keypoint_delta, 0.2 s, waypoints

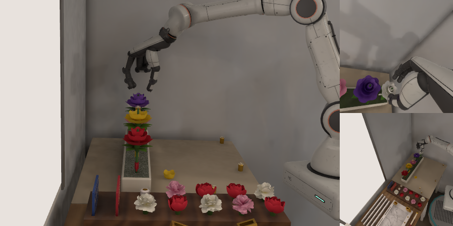R -90 312 1657, -4 100 1, -91 -4 42, 51, tips 21 30 177, 34 103 179, 8 103 178, -14 57 94, -31 55 85. Base. Camera 553, 1 24 97, 100 -5 0

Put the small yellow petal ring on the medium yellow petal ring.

R515482456503500493502501510t500500500i500501500m500500500r500500499l500500500 B500500500
